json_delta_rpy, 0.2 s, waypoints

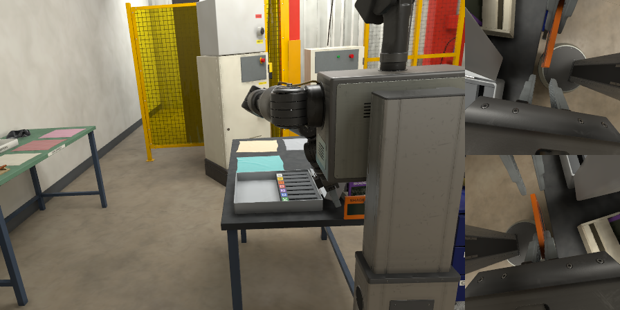R 282 -34 83, -1 57 -82, 100 1 0, 9. L 280 76 87, 0 -34 -94, -100 -1 0, 28. Base. Camera -895 367 662, 95 6 -31, 4 -100 -6

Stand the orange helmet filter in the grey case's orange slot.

{"right": {"position": {"x": 0.1, "y": 0.4, "z": 0.1}, "grip": 0.06}, "left": {"position": {"x": 0.3, "y": -9.3, "z": -0.2}}}
